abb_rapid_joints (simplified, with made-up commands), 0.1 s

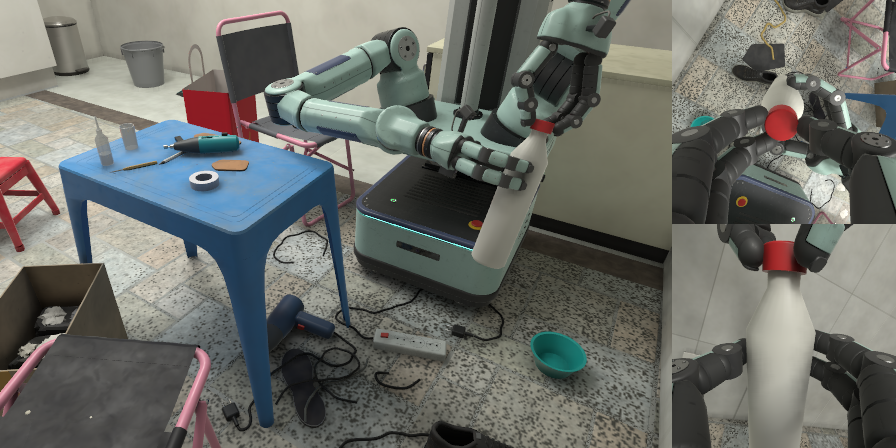R joints 24 92 75 105 36 -9 -62, 593 276 647, 23 97 1, 91 -22 35, 50, tips 0 -42 176, 15 31 177, -15 31 177. L joints -6 2 -1 108 -37 61 120, 553 278 736, 35 -8 -93, 53 -80 27, 23, tips 0 24 176, 15 -25 178, -15 -18 177. Torso joints 79. Camera 1383 370 1011, -72 -43 -54, -52 86 2
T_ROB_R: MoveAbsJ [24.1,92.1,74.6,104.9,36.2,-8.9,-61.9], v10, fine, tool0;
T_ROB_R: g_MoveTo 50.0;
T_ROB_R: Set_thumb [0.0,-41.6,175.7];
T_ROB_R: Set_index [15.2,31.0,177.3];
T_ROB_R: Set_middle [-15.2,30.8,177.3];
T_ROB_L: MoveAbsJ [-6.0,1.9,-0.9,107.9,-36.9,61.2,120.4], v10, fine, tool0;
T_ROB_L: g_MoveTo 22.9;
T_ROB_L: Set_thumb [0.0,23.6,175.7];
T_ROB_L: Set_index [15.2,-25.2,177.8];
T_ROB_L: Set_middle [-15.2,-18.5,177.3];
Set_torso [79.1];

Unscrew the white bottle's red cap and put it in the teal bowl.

T_ROB_R: MoveAbsJ [24.2,92.4,74.5,104.8,35.9,-8.9,-62.2], v30, fine, tool0;
T_ROB_R: g_MoveTo 35.5;
T_ROB_R: Set_thumb [0.0,-8.1,165.5];
T_ROB_R: Set_index [15.2,4.3,167.4];
T_ROB_R: Set_middle [-15.2,5.3,169.0];
T_ROB_L: MoveAbsJ [-6.3,1.5,-1.2,108.0,-36.6,60.8,141.8], v30, fine, tool0;
T_ROB_L: g_MoveTo 8.4;
T_ROB_L: Set_thumb [0.0,2.0,166.8];
T_ROB_L: Set_index [15.2,-7.1,171.7];
T_ROB_L: Set_middle [-15.2,-2.1,170.5];
